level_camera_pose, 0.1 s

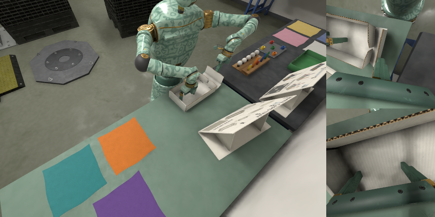R 173 803 655, 0 100 0, 80 0 60, 110. L 389 714 822, -23 96 -19, 75 30 59, 0. Base. Camera 818, 0 82 57, 100 0 0
R543701414500600500580500560110 L597678455477596481575530559000 B500500500

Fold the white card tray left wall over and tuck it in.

R543703414500600501580500560110 L595678454477596482576529559000
